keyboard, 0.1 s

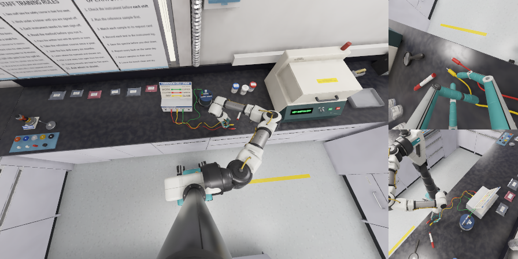R 310 1065 470, 57 82 1, -82 57 0, 47, tips 0 54 155, 16 9 199, -16 8 199. Base. Camera 1109, 0 93 36, 100 0 0

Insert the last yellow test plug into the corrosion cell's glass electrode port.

> d8 f6 x1
